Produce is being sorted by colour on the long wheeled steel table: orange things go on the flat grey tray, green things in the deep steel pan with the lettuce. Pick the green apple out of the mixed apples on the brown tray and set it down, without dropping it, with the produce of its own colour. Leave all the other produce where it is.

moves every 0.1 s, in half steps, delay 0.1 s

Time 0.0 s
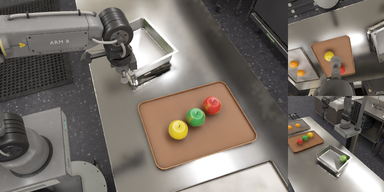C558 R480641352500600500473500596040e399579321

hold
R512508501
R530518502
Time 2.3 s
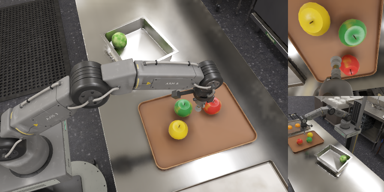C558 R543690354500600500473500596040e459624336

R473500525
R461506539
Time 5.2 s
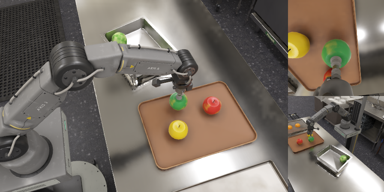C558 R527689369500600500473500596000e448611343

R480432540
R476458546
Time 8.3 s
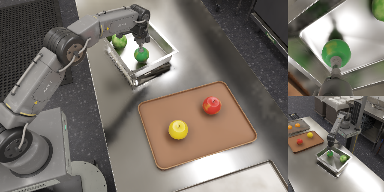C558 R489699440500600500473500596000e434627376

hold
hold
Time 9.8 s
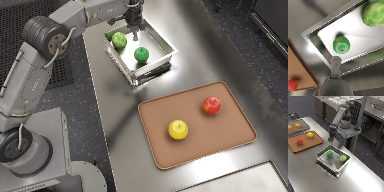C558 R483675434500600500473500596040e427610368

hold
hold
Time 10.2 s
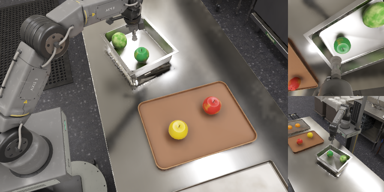C558 R483675433500600500473500596040e427610368

hold
hold
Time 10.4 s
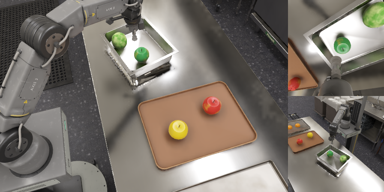C558 R483675433500600500473500596040e427610368

hold
hold
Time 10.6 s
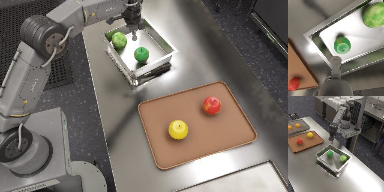C558 R483675433500600500473500596040e427610368

hold
hold
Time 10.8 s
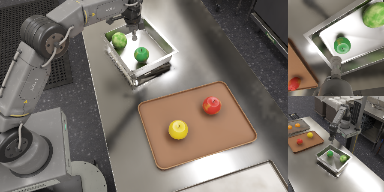C558 R483675433500600500473500596040e427610368

done
